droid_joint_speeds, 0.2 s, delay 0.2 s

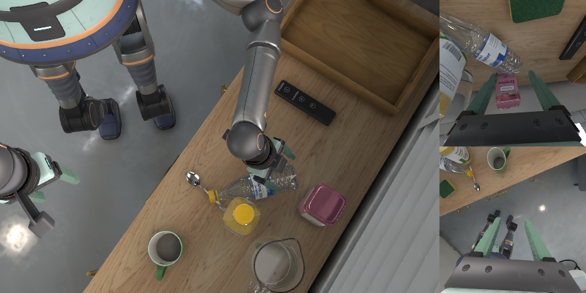R joints 113 -2 -95 54 -67 99 38, 489 19 341, -1 0 -100, 31 -95 0, 53. L joints 43 51 -40 89 35 -97 70, 506 451 99, 19 41 -89, -78 61 11, 71. Torso joints 378. Camera 624 279 1039, -21 4 -98, 19 98 0

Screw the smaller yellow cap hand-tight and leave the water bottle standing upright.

[0.00, 0.00, 0.00, 0.00, 0.00, 0.00, 0.00, 0.34, 0.03, -0.29, 0.40, -0.33, 0.20, -0.19, 0.87, 0.01, 0.000]
